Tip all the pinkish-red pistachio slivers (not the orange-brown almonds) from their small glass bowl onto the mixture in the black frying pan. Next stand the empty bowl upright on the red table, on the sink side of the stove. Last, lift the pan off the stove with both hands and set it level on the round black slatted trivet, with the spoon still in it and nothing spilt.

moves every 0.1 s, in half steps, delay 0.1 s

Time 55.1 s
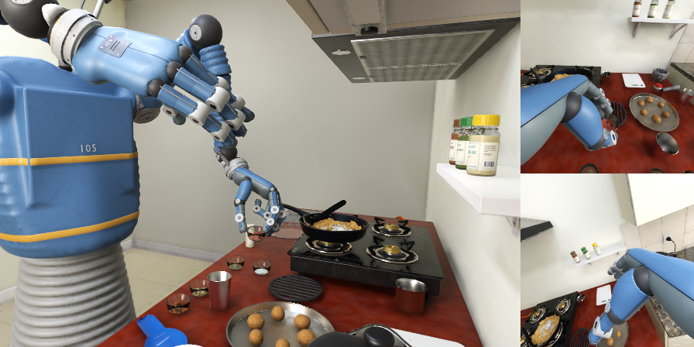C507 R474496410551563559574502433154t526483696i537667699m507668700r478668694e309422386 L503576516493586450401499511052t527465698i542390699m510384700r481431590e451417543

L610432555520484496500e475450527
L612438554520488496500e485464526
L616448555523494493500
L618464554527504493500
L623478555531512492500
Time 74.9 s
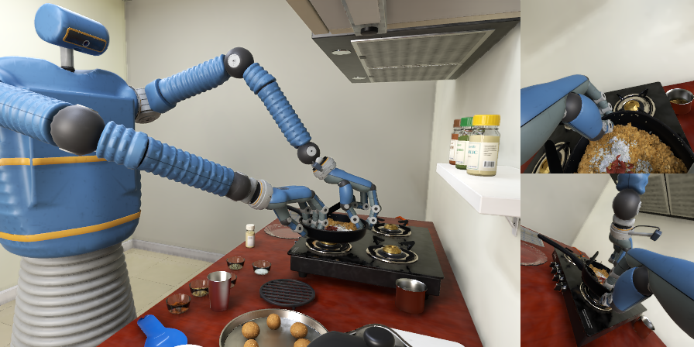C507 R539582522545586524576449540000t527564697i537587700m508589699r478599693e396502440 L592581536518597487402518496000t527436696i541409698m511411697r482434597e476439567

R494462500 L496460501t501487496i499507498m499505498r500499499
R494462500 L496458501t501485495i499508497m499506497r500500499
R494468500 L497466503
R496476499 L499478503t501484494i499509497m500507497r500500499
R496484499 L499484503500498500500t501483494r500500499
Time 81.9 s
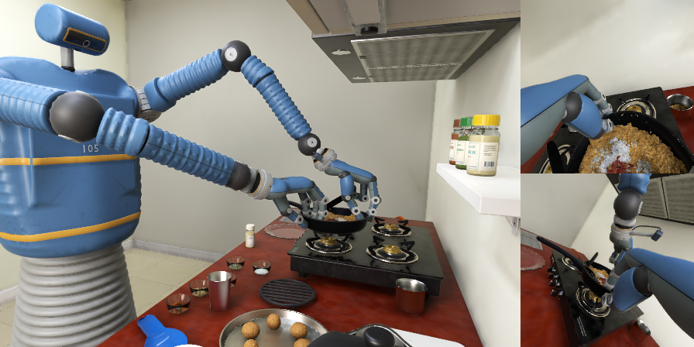C507 R539575522545586523576449540000t526564697i536587700m507589699r479599693e396495439 L592574536518598487402517495000t527435696i541411699m510412698r481431590e474434566

hold
hold
hold
hold
hold
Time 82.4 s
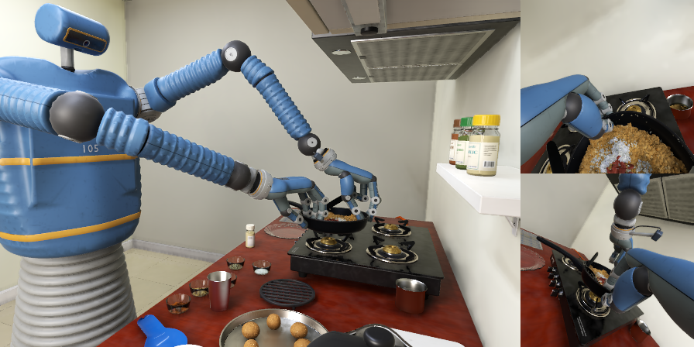C507 R539575522545586523576449540000t526564697i536587700m507589699r479599693e396495439 L592574536518598487402517495000t527435696i541411699m510412698r481431590e474434566

hold
hold
R495494497 L496494499
R491494490 L492494496
R484494482502498499500 L484496488
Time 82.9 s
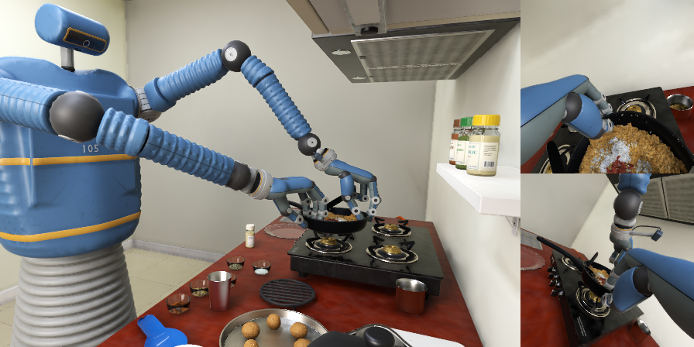C507 R539575522545586523576449540000t526564697i536587700m507589699r479599693e396495438 L592574536518598487402517495000t527435696i541411699m510412698r481431590e474434566

R473494467 L471496476499498498500
R461496450502496499500 L461496462501496497500
R448498431502494499500 L445496446501492497500
R437500415503492501500 L435498435502492499500
R432500406503490501500 L426500427502490499500
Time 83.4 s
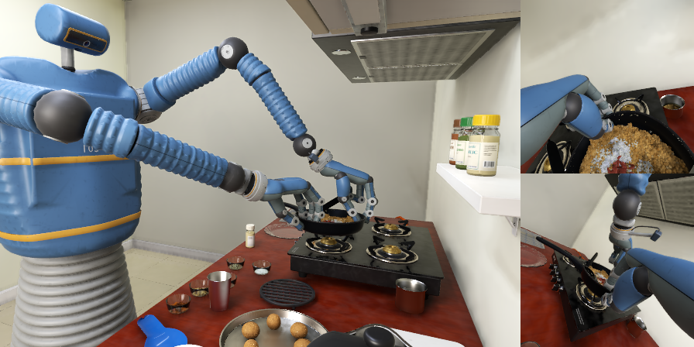C507 R533575513545586524574449543000t526563697i536587700m507589699r479600693e390496426 L585574529519597486402518492000t527435696i541411699m510412698r481431590e468431555

R429498403503490501500 L423500424502490499500
R429500403503490501500 L423502424502490499500
R428500401503490503500 L420502423502490499500
R429502403501490504500 L421504425503490501500
R429504403501490504500 L423504424502490499500e396554365
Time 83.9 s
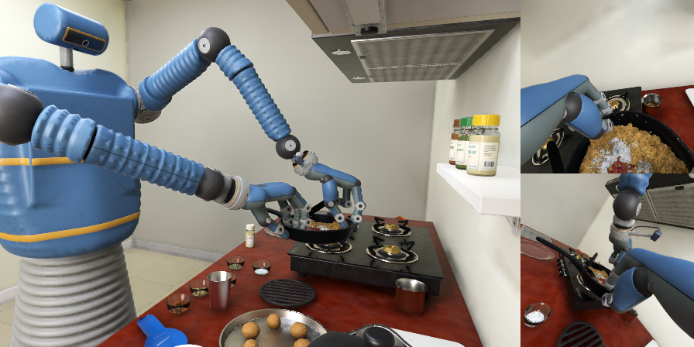C507 R518576492544586528571448548000t526563697i536587700m507589699r479600693e376495407 L569575512520597488403518485000t527435696i541411699m510412698r481431590e452432531

R431510409501490502500 L425512430502492499500e403562380
R436522413503492501500 L429522437502492499500e414568397
R442536424503492501500t506530488r499497500 L436538445504492499500e439570421
R449550432503494503500e467534481 L444552449502494499500e472562452
R456560443501494502500 L453564458502496499500e509556482
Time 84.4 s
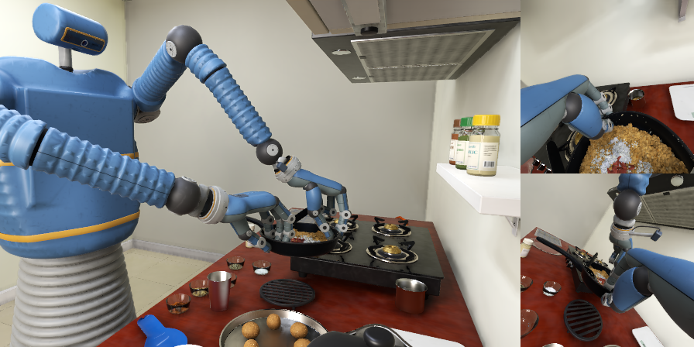C507 R505581474542586531568448552000t526564697i536587700m507589699r478600693e363498396 L554580496520597489404517478000t527435696i541411699m510412698r481431590e436440514

R465568457 L460572469e544548511
R476570470501498502500r500496499 L474572479500498500500e567546531
R481572481 L483570487e578550540
R488568489 L490568495e579554544
R492564496 L496564499e575558543
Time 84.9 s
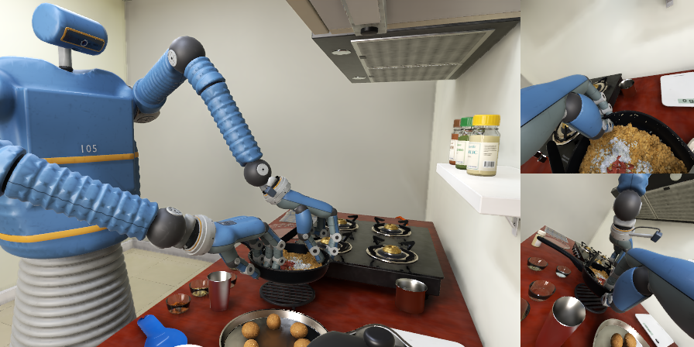C507 R499597465540586532567449554000t526563697i536587700m507589699r478599694e360509396 L548596489520598491404518477000t527435696i541411699m510412698r481431590e446448518

R496554499 L499556503e565558538
R496546501 L499546504e549554528
R498534501 L499534504e533548517
R496524499 L499524504
R498514501 L499514504499500498500
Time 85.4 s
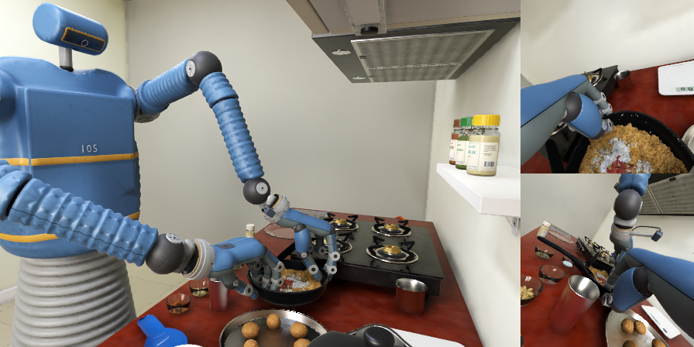C507 R498609465540586532567449554000t526563697i536587700m507588699r478599694e360517400 L547608489520598490404517477000t527435696i541411699m510412698r481431590e454455523

R496508499 L499508503
L499504503
hold
R497500499 L499502503
hold
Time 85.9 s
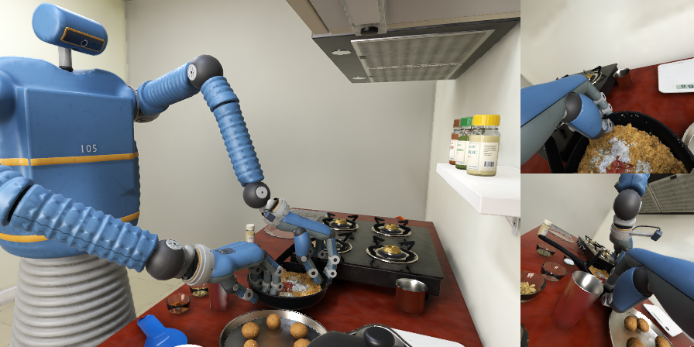C507 R498611465540586532567449554000t527564697i536587700m507589699r477599694e360518401 L547609489520598490404517477000t527435696i541411699m510412698r481431590e454457523

hold
hold
R497500499t502515495i501489496m500496498r500498499 Lt503475490i498513495m500511495r500501501
Rt500499500i500499500m500499500r500499500 Lt501490496i499505498m500502498r500503506
Rt500499500i499501500m500502500r500502500 Lt500507501i501495500m501493501r500504511
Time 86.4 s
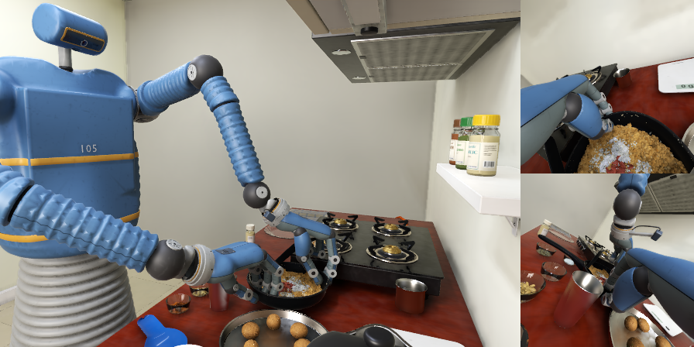C507 R498611465540586532567449554000t527563697i536588700m507589699r477599694e360518401 L547609489520598490404517477000t527435696i541411699m511412698r482432591e454457523

Rt500497500i499502500m500503500r500503500 Lt499513502i501491501m500490502r500501509
Rt500497500i500503500m500504500r500504500 L499502503t499515502i501491501m501490502r500501509
Rt500492500i500509499m500507500r500507500 Li500495500m500493501r500502505
Ri501509499r500506500 Lt500503500i500499500m500495501r500500505
Ri501505499m500502500r500503500 Lt500499500r500500504
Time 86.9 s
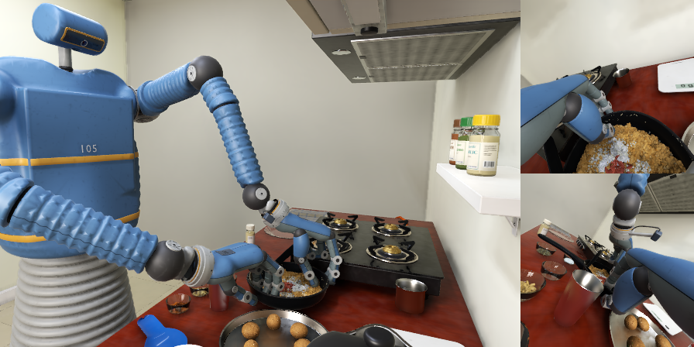C507 R498611465540586532567449553013t526557697i536595700m507596699r477606694e360519401 L547610489521597491404518477023t526450698i542401700m511402699r482436605e454457522

Rt500498501i501500500r500498500 Li500501500m500497501r500499503
Rr501495500 Lm500497500
R496494501r500493500 L500494506
R496486499r500493500 L498488507m500498500
R492472496r500494500 L497472509
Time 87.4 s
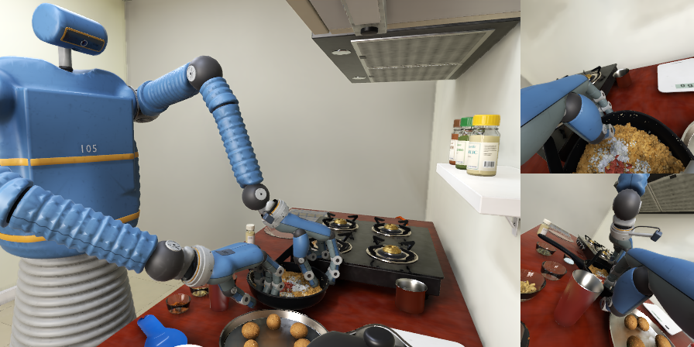C507 R498611465540586532567449553018t526553698i537597700m507596699r478602694e360518401 L547610489521597491404518477022t526449698i542402700m511401699r482435608e454457522

R487456494 L493454511r500500499
R475436489t500491500i500508500m500509501r500504499 L489434518t500508500i500491500m499489501r500500498
R459422484t500489500i500511500m500511501r501506499 L480420530t500511500i500489500m499486500
R443410480m500509500r500510500 L473410547m499487500
R429408476r500506500 L466406565m500496500
